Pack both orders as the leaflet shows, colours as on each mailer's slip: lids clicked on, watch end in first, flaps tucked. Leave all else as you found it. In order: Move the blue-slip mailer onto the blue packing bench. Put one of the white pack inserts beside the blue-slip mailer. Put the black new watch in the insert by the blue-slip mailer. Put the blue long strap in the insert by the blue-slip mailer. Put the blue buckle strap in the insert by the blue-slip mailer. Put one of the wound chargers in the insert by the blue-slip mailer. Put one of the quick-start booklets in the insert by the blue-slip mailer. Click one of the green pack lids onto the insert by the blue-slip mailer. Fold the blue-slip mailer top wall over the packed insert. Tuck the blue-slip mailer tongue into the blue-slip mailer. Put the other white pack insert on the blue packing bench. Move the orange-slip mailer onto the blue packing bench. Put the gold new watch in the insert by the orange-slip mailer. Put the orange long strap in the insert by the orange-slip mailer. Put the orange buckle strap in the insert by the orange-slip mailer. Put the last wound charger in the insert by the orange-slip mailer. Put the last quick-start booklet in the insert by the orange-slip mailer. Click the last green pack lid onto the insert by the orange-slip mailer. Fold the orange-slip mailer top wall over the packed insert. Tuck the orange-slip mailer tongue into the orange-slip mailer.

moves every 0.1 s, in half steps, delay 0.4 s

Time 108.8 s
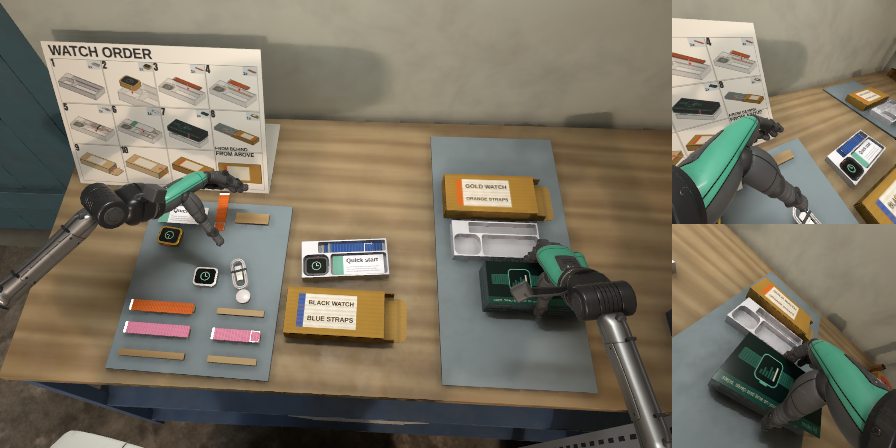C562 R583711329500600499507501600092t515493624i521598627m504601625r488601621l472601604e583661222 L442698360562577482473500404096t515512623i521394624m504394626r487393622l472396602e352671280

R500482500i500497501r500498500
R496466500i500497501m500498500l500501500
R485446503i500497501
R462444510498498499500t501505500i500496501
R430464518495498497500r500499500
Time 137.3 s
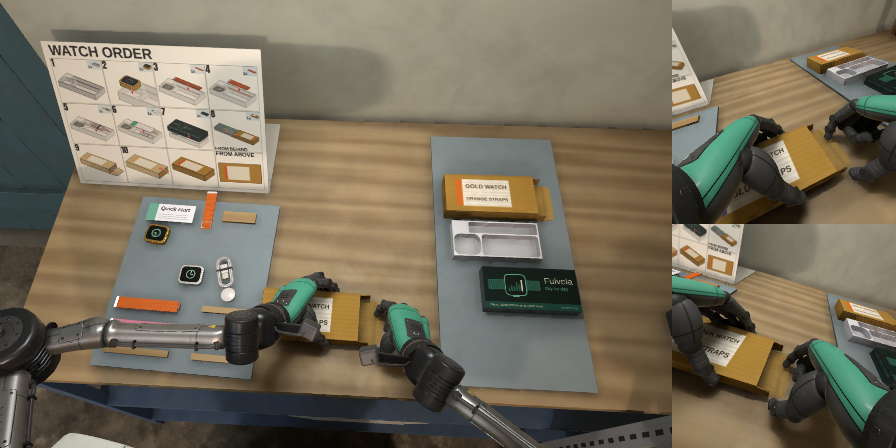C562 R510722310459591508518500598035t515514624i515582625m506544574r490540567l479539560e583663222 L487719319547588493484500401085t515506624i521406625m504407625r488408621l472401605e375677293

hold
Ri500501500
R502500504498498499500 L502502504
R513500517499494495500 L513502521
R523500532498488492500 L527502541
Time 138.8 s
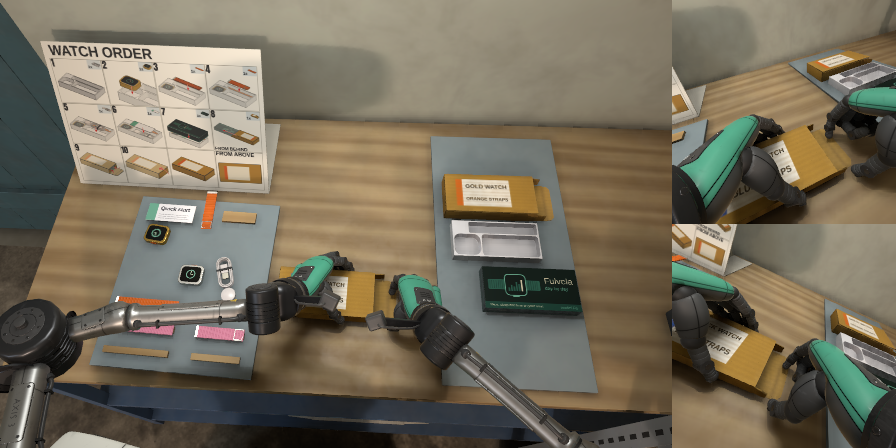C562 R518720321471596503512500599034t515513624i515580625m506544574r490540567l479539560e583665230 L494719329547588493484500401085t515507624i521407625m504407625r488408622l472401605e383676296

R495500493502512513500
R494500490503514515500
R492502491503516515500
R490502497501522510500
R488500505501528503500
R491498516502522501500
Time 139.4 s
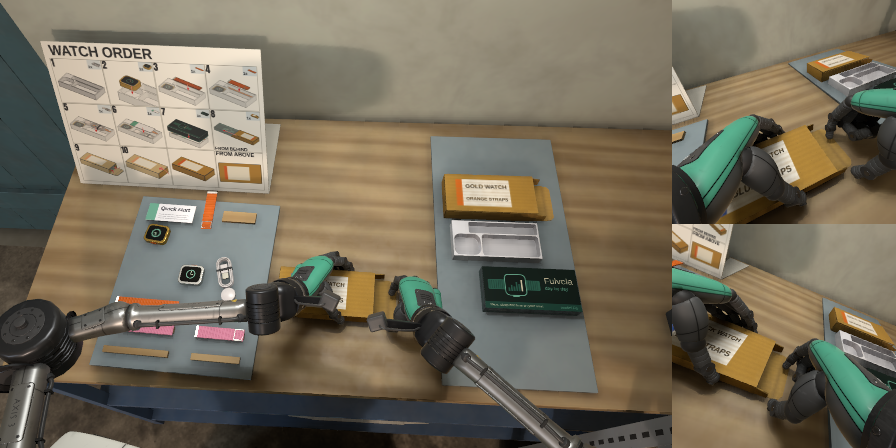C562 R517720321467594505516500599034t515513624i515580625m506544574r490540567l479539560e583665228 L494719329547588493484500401085t515507624i521407625m504407625r488408622l472401605e383676296

R497498526502514501500
R497500529500514500500
R496500528501516498500
R496500519501512498500
R499500509500502500500t502504500
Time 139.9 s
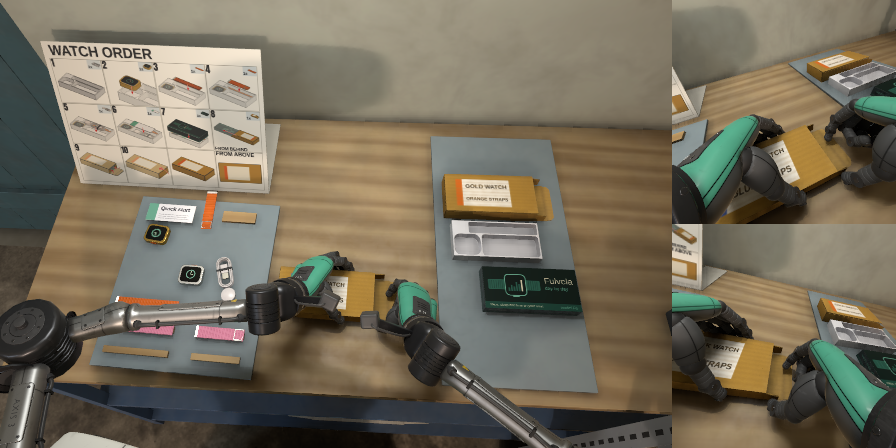C562 R515720321462591514535500594034t515513624i515580625m506544574r490540567l479539560e583666230 L494719329547588493484500401085t515507624i521407625m504407626r488408622l472401605e383676296

R505500507498488499500t503503501
R510502510498478499500
R514502512500474500500
R515500513500472500500
R513498514500474500500t500499499
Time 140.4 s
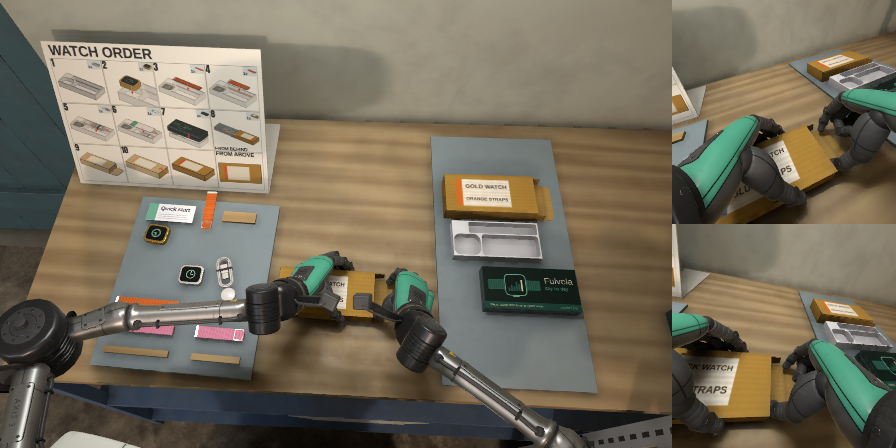C562 R514720327464591518544500590034t514513624i515580625m506544574r490540567l479539560e581669235 L494719329547588493484500401085t515506624i521407625m504407626r487408622l472401605e383676296

R508498514500476500500
R505500515499476502500
R505500515499476502500t499499500
R499500509500472500500
R492502502500470500500
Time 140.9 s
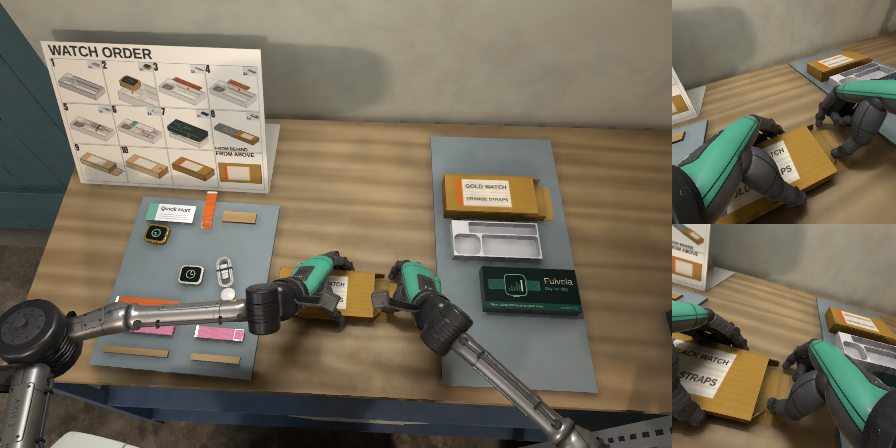C562 R517720330461592509522500598033t516515625i515580625m506544574r490540567l479539560e582668234 L494719329547588493484500401085t515506624i521407625m504407625r487408622l472401605e383676296

R491502499500470500500
R490500497500470500500
R490500485500476500500
R493500473500482500500
R492500470500484500500
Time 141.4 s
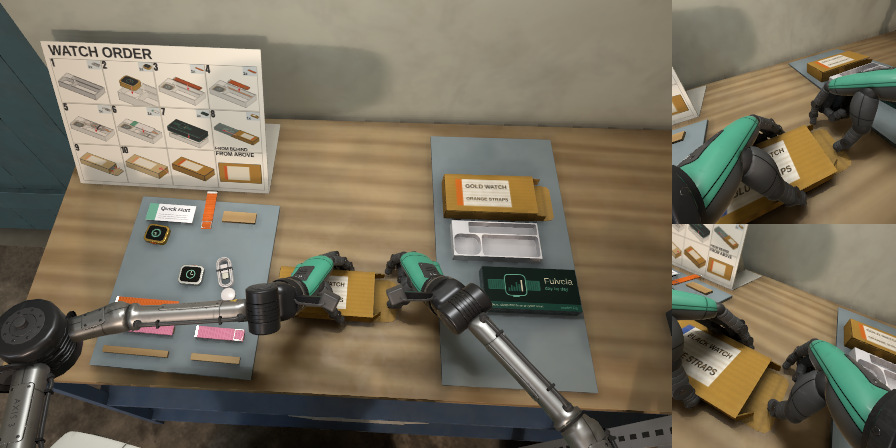C562 R517720332459591499497500600034t515513624i515580625m506544574r490540567l479539560e581668236 L494719329547588493484501401085t515506624i521406625m504407625r487408622l472401605e383676296

R490500473499486502500
R493500484499492502500i501497500
R500500493499498502500
R515500497499512506500
R531502499497526514500
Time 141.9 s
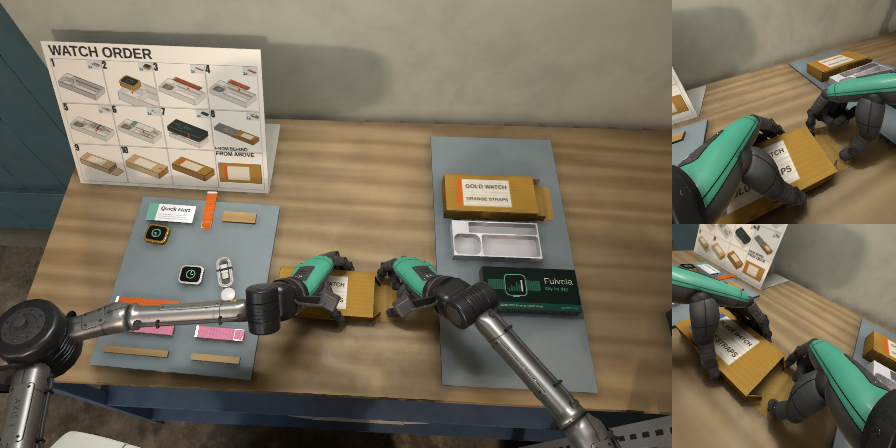C562 R515720327461592491477500597035t515513624i514582625m506544574r490540567l479539560e581668235 L494719329547588493484501401085t515507624i521407625m504407626r487408622l472401605e383676296

R539502500497532517500
R542502499497534517500
R540502498499534518500i500501500
R536502498499530518500 L499502502
R523504497500518521500 L497496501499500495500
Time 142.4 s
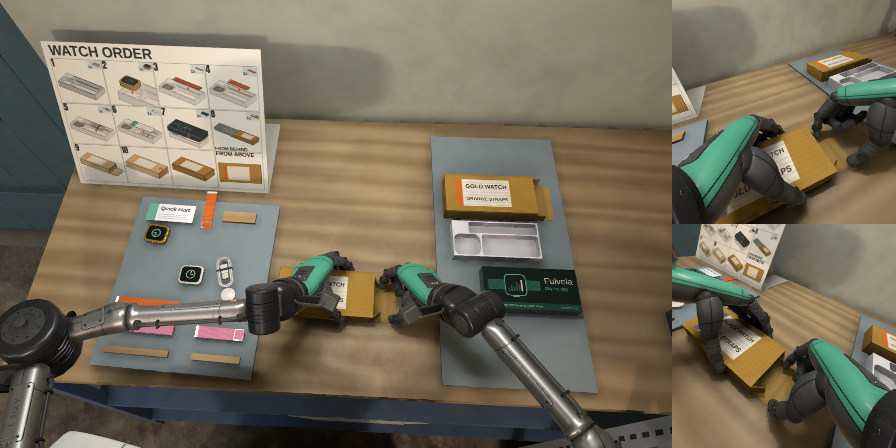C562 R517720325455589492482500598034t515513624i515580625m506544574r490540567l479539560e582667231 L494719329547588493484500401085t515507624i521407625m504407626r487408622l472401605e383676296

R507506500501506519500 L495490501498500487500
R499506502500502512500 L492484502498500483500t499462500i499522500r501507500
R491502499 L491484499497500485500
R487500499 L494490499497500489500
R486498501
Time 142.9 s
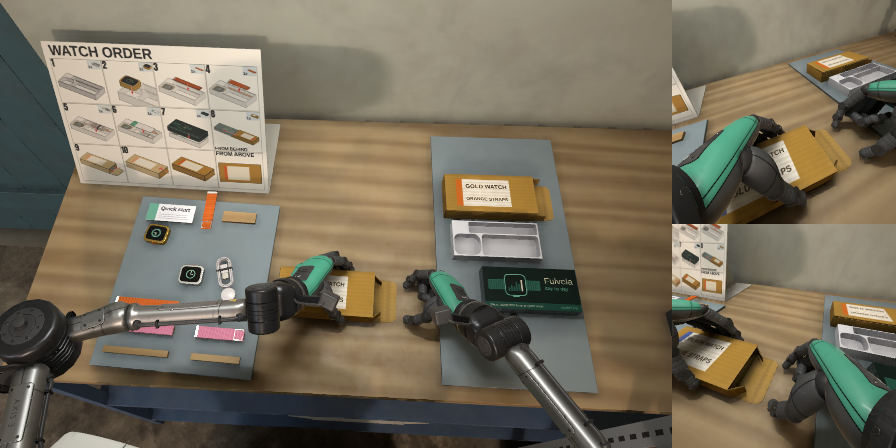C562 R526720325440580505509500600034t515513624i515580625m506544574r490540567l479539560e583663222 L494719329548587492484500401085t515506624i521407625m504407626r487408622l472401605e382676295

R486498501 L502502501499500502500
R487498502 L504506500500500507500
R490500501 L505510499500500507500
R490500501 L504510500501498510500
L504512500500500512500
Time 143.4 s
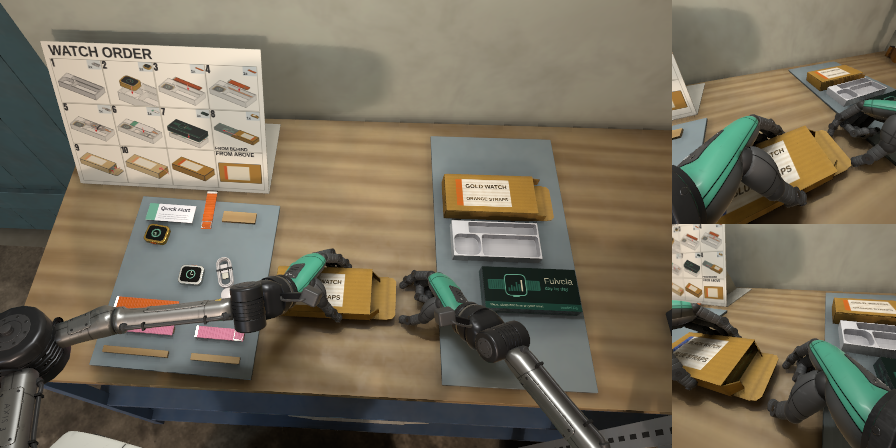C562 R524721325436577506510501600034t515513624i515580625m506544574r490540567l479539560e583664223 L493716329557582491484501401084t515507624i520407625m504407626r488409622l472401605e377678294

R493498500501500498500 L505512499499500509500
R484490500501500491500t501500500 L504512498500500504500
R474482501500500484500i501499500 L501512498
R466480503499498478500i501498500 L501512498
R465484505499498474500t503500500 L501510498497500501500
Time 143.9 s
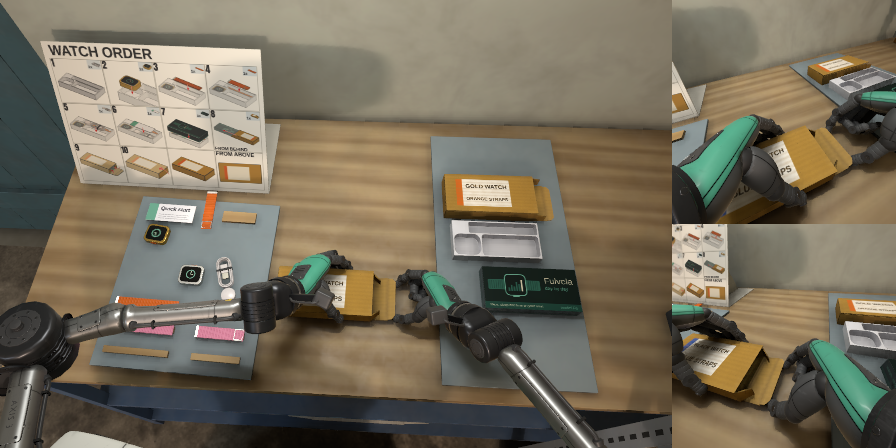C562 R522721326436577506510501599035t514513624i515581625m506544574r490540567l479539560e583664224 L494719330549587492484500401085t515507624i520407625m504408626r488409622l472402606e381677295

R467482506499500474500i502498501
R475486504499500474500i503498501 L504506498
R489498503499500474500e495502529
R495508501499500478500t499500500i500500499 L504504498
R486510501498500483500
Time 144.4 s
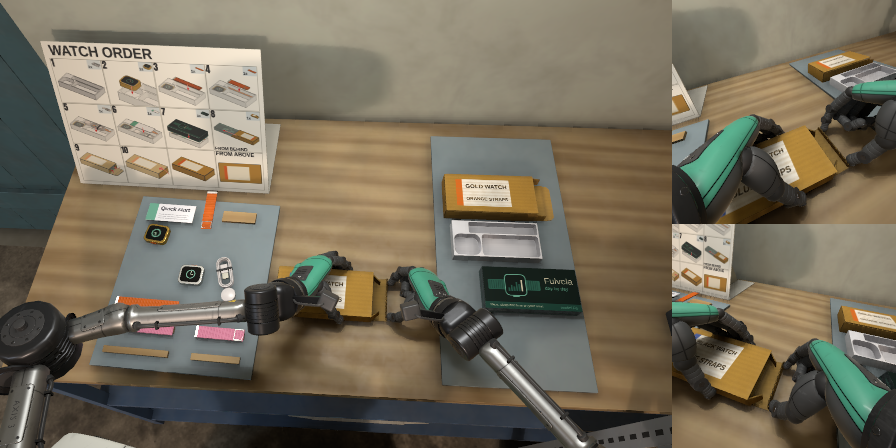C562 R517718326449586505510500599035t514513624i513581625m506544574r490540567l479539560e583666228 L494719330547588493484501401085t515507624i520407626m504408626r488409622l471402606e382677295

R478508501498500487500i499501500 L501502498
R480492502499500486500 L498496499498502492500
R493478500500500484500i500501500 L501488498497502485500
R523476500501498487500 L527486497496500486500e510502503
R557484498499498490500t502500501 L559490494499498490500e544502511
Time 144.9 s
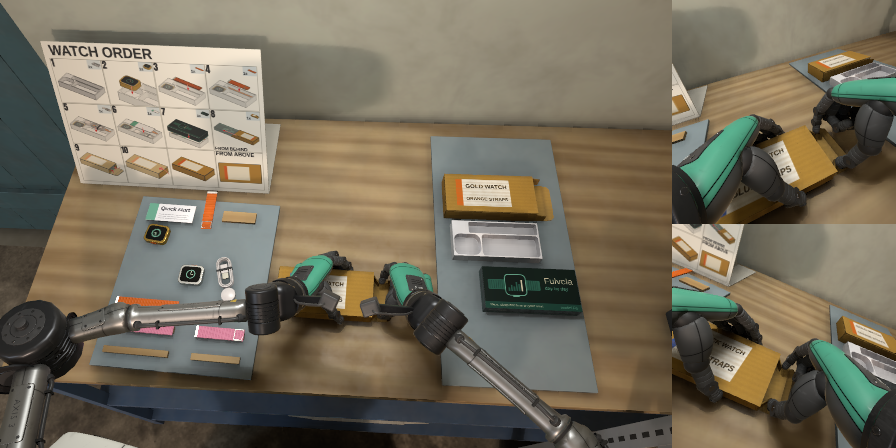C562 R513719326468595503510500599034t515513624i515579625m506544574r490540567l479539560e581667236 L494719330547588493484501401085t515507624i520407626m504408626r488409622l471402606e383677296

R575492494 L577494491e565506512
R577498494500498500500 L578498492e573506510
R576500495i501500501 L578498492498498499500e575502506
R569500496500498500500t502501500 L571498492e572502502
R549500496499498502500 L550498494e550500501
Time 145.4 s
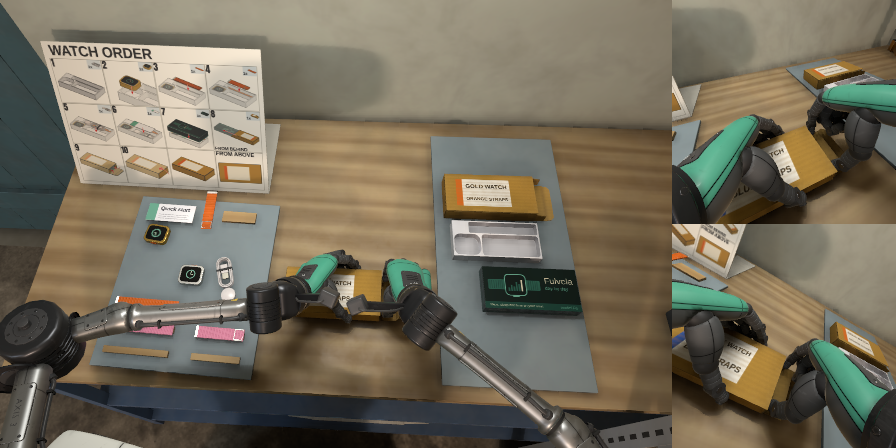C562 R517715326480598502510500600034t514513624i515580625m506544574r490540567l479539560e581667237 L500717329554584492484501401084t515507624i520407626m504408626r488409622l472402606e385678296

R524506498500500504500 L527502497502500501500
R513516501499500509500 L514508499502500508500
R510524499501500514500t501501499 L512512500501500514500
R511522497500500512500 L513512498500500512500
R511512497i500500499 L513510498
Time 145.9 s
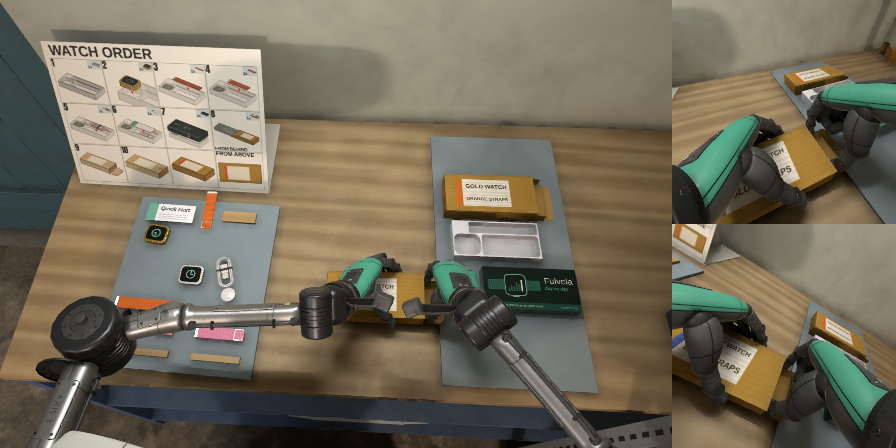C562 R534715325480598502508500600035t515513625i515580626m506544574r490540567l479539560e583662225 L517717327554584492486500401084t515507624i520407626m504408626r488409622l471402606e403678297

R505506499501500503500
R502502501
L503506499
Ri500499500
hold
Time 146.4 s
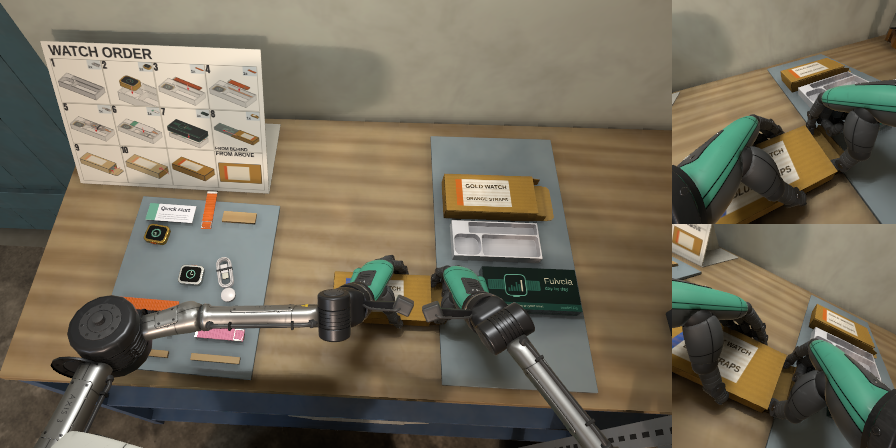C562 R538719324471596502508500600034t515514624i515581626m506544574r490540567l479539560e583662222 L521719327547588494486500401084t515507624i520407626m504408626r487409622l471402606e410677297

R500498500498500499500
R504494500500500493500t501500501
R509486501500500488500t501499501 L504506500
R509474501500500488500i500499501
R507466500 L505506499
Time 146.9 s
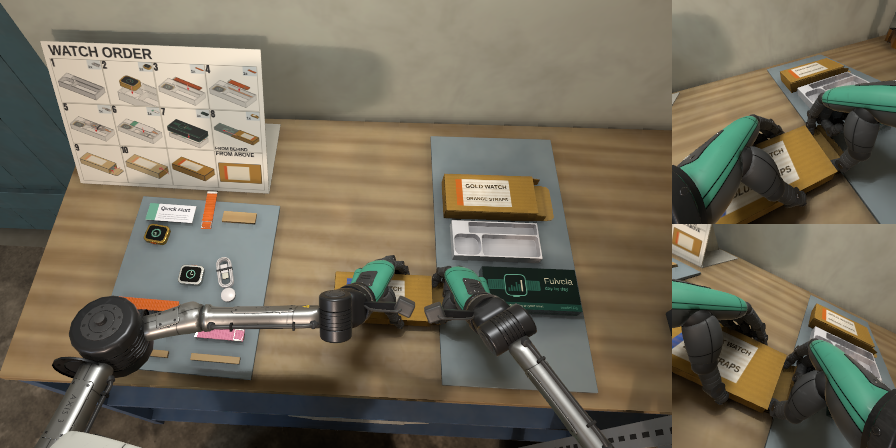C562 R538719324471596503508500600034t515514624i515581625m506544574r490540567l479539560e583662222 L521719327547588494486501401084t515507624i520407626m504408626r487409622l471402606e410677297

R513466501501500503500t499500500 L505506499
R521474500498502511500 L507506500t498462500i501522500m502512499r500507501
R525486501492514514500
R524500502486524513500
R521506503484530512500
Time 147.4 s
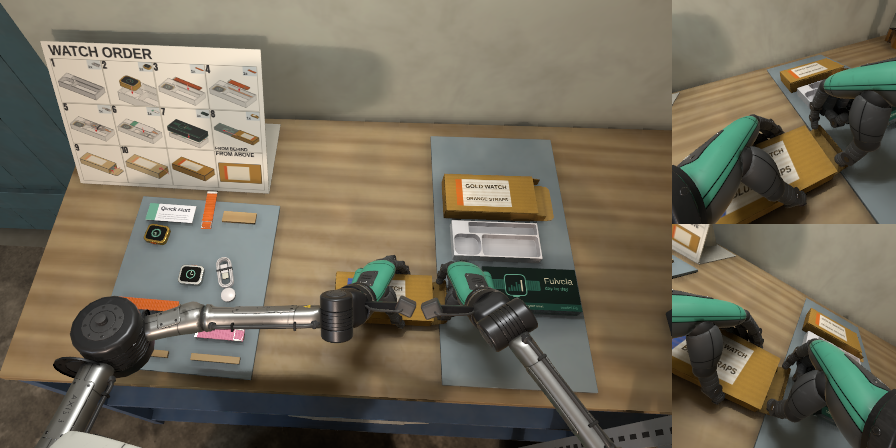C562 R540713324477597502508500600034t516513625i515580626m506544574r490540567l479539560e583661222 L522719327547588494486501401084t515507624i520407625m504408626r487409622l471402606e410677297

R521508503485528510500
R514508503483512509500
R505510503481494510500
R500512504479484509500
R498512503478484506500
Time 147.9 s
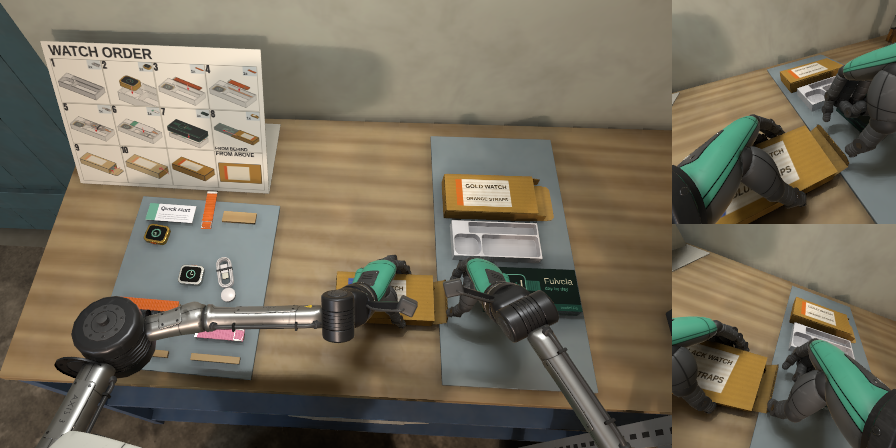C562 R546711324466594498525511596034t515513625i515580626m506544574r490540567l479539560e583661221 L522719327547588494487501401085t515507624i521407626m504408625r487409622l471402606e411677297

R498512503478484506500
R500512504479484504500
R500508504487490502500
hold
hold
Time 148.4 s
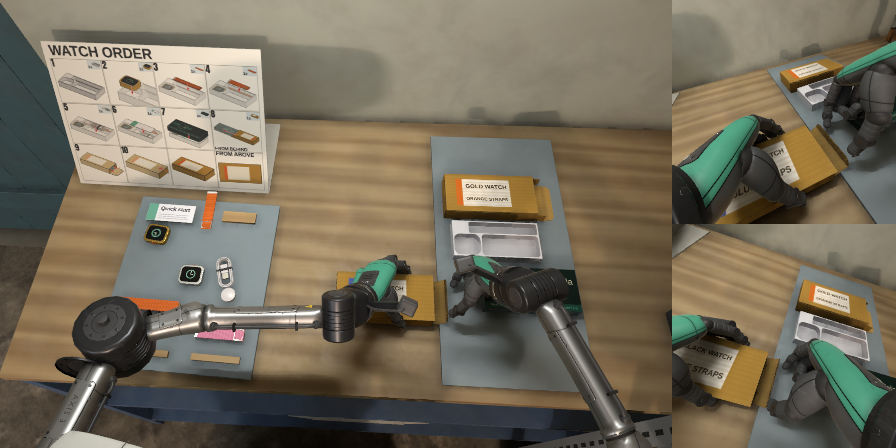C562 R546714324460589479517530594034t515513625i515580626m506544574r490540567l479539560e583663229 L522719327547588494487501401085t515507624i521407626m504408625r487409622l471402606e411677297

R490500501494494503500
R481502505490490506500
R483506506502502501500
R484508500516516496500i501501500 L504504498
R486508497522520494500i502504500 Lt499461501m500511499r501506500
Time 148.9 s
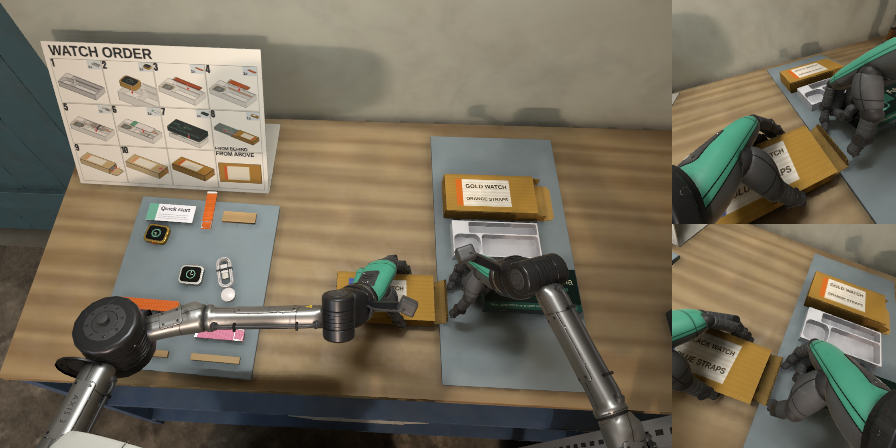C562 R546715324460586469510538592034t515513625i515580626m506544574r490540567l479539560e582665234 L522719327547588494487501401084t515507624i521407626m504408625r487409622l471402606e411677297

R486508497522518494500i502505500
R488510498519514495500i503506500
R488508498518510497500i503507500
R488508500513506498500
Ri503507501
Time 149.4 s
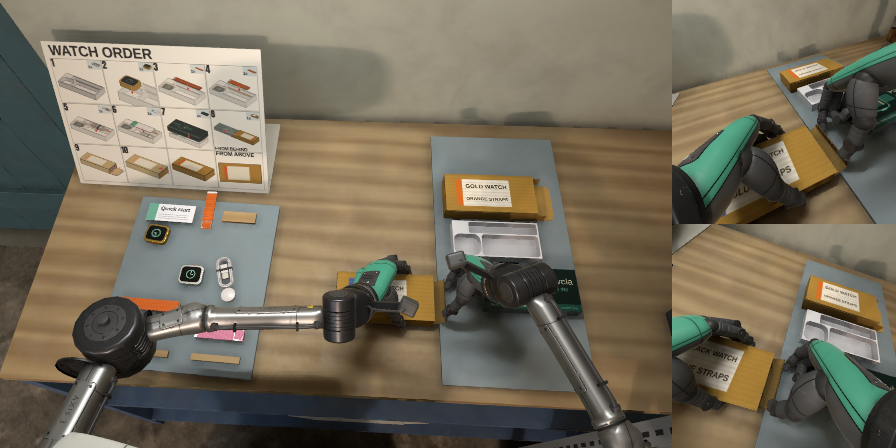C562 R543716325460590480520530593032t515513625i514576625m506543574r490540567l479539560e582665232 L522719327547588494487501401085t514507624i521407626m504408625r487409622l471402606e411677297

Rt498501499
hold
Ri504507501
Rt498500500
hold
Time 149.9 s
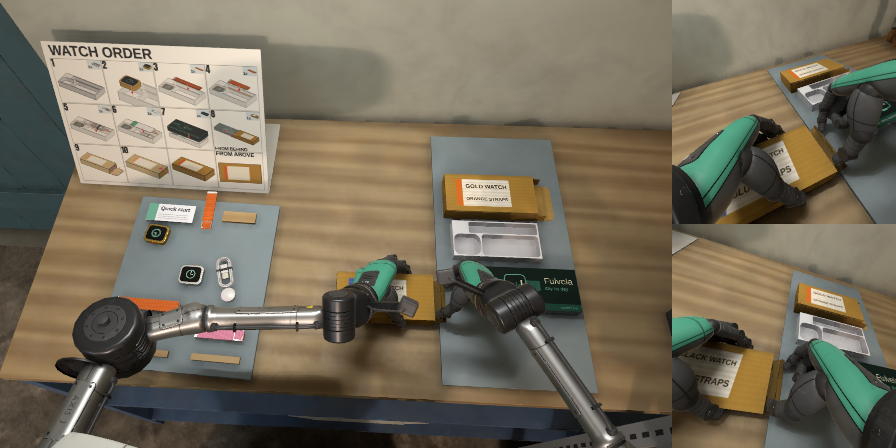C562 R542717325463592492528519594034t516513625i514579625m506544574r490540567l479539560e583663226 L522719327547588495487501401085t515507624i521407626m504408625r487409622l471402606e411677297

R492504502502496501500t497500500
R489502503507492500500
R486502504513486498500i504507501
R485502503512484500500t496500500
R487504502505484503500
R486506504501486503500t497502500i503502500
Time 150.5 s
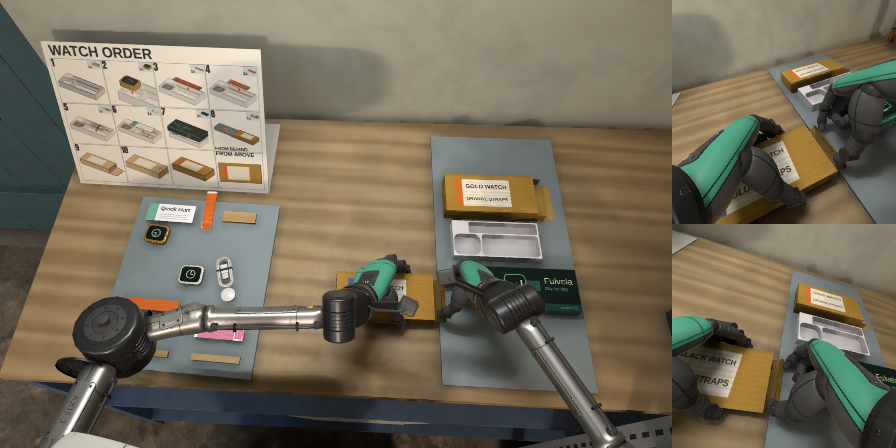C562 R542717325463593493528519594033t516514624i515580625m506544574r490540567l479539560e583663226 L522719328547588495487501401085t515507624i521407626m504408625r487409622l471402606e411677297

R486508504499488502500t498508500i501494500m500500499r500500499l500500499
Rt498510500i501492500m500500497r500500497l500500498
R490508501496492502500t498510500
R492506502488492505500m500500497r500500497l500500498
R494506503483494506500t498509499m500500497l500501498
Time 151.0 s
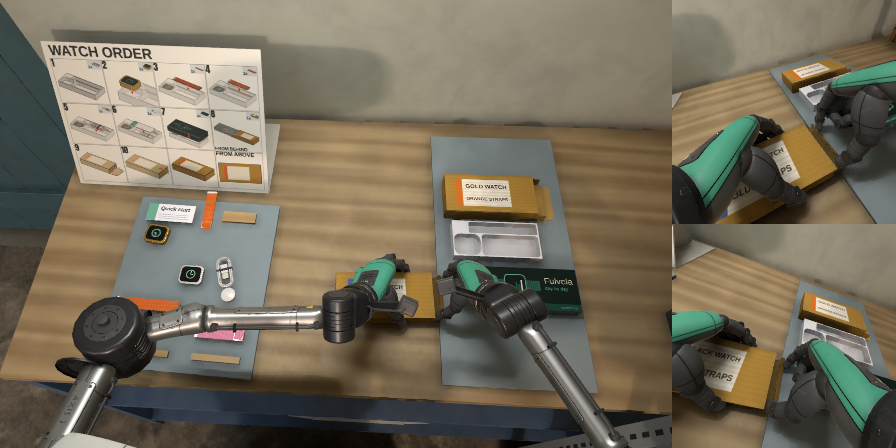C562 R542716325465593495520513597037t517511624i514582625m506544574r490540567l479539560e583663225 L522719328547588496488501401085t516506624i520406625m503407625r487408622l471402606e411677297

R494504503478494506500r500501498
R497504501478494506500m500500498r500501498l501501498
R499504497485502503500t499507499i503493499m500500498r500501497l500501498 Lt496463500i501524500l501501501
R500506496493510500500t499503500i502495500m500500497l500501498
R500506496497508501500t499499500i502498500m500500498
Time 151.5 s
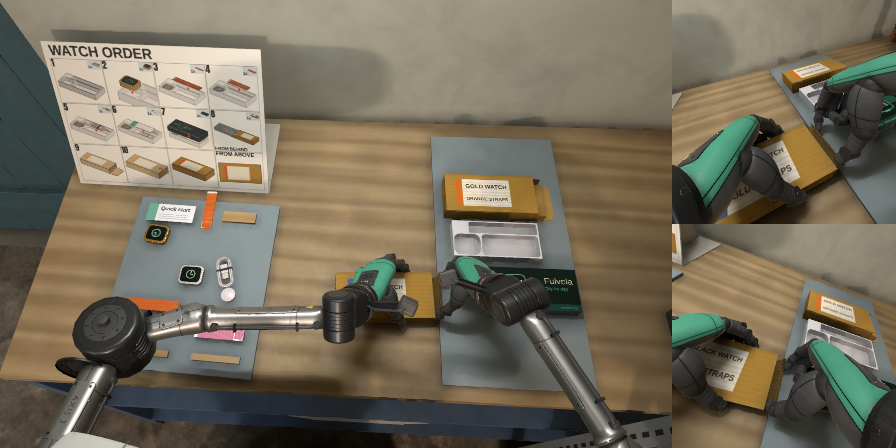C562 R541715326463592488516520597035t517512625i513580625m506544570r490540563l478539557e583664228 L522719328547588496488501401085t516506624i520406625m503407625r487408622l471402606e411677297

Rt499498500i501500500m500500501l501500500 Ll500499499
R496504500499494502500t499497500i501501500r500500501l501499501
R491502499499488502500i501502500m500500503r500500502l500499502e500494504
R490502501501486503500t499497501m500500503r500500503l500499502 Lm501512500l501507504
R490504501502488501500l500499502
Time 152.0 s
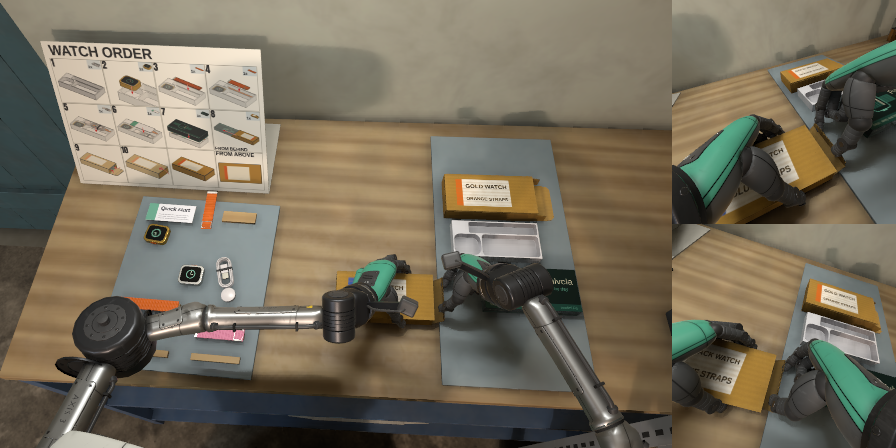C562 R542715326460589480520530593026t516519624i514576625m506544566r490541560l478541554e582665231 L522719327547588495487501401085t514506624i521406626m504407625r487408622l472402606e411677297

R491506499t499498500m500500502r500499502 Lt500462500l500506503
Ri501503501l500500502
Rm500500502r500500501 Li500523500l500499500
Rr500500501 Ll500501501
R494508499497498501500
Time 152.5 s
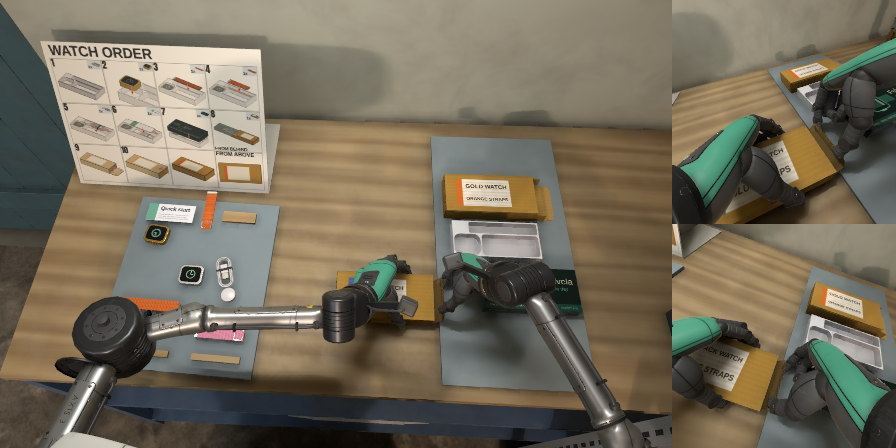C562 R542715326461589478513529595029t516516625i514576624m506544570r490541562l478540556e582664232 L522719327547588494487501401085t513506624i521407626m504407625r487408622l472403606e411677297

R497506498492506502500
R501504498486514504500 Lt500462500l499499500
R504502498486516504500t499499500
R504500498486514504500t499498500i501504500m500500502r500500502l501500501
R510498499486506504500 Lt501462500i500522500l500502501
